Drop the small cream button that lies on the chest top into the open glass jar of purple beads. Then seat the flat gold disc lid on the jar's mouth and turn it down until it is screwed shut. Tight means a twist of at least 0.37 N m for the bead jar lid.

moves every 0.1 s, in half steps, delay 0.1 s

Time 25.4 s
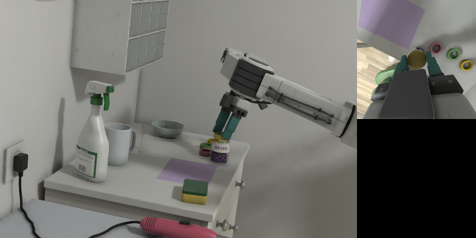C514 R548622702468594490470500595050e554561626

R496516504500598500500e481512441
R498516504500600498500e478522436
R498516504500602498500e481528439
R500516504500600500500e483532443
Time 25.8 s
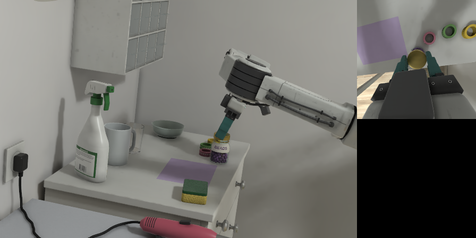C514 R548622703469594513539500592050e550563613

R500516504500600500500
R502516504498600500500
R502516504498602500500e489552469
R502516502500602500500e492550477
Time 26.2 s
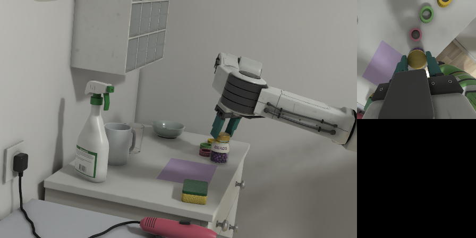C514 R548622704485594530590500544050e547571604

R504516502500600500500
R504516500498600500500
R504516500498600500500
R506516499500600500500
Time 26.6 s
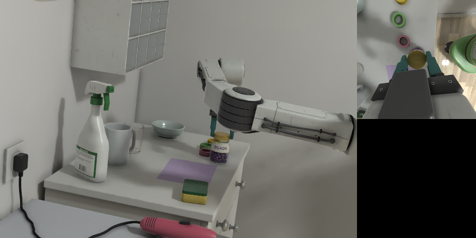C514 R549622704509594532597500474050e547580604

R506516499500600500500e504524542
R504516498500598502500e504510548
R504516498500586502500e506508548
R502514498500566500500e505506540
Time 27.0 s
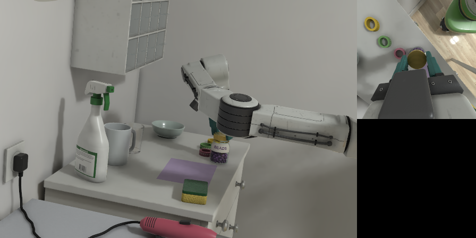C514 R550622704528594519557500418050e548583614

R502506498500538500500
R500500498500516502512
R500498498
R498498500
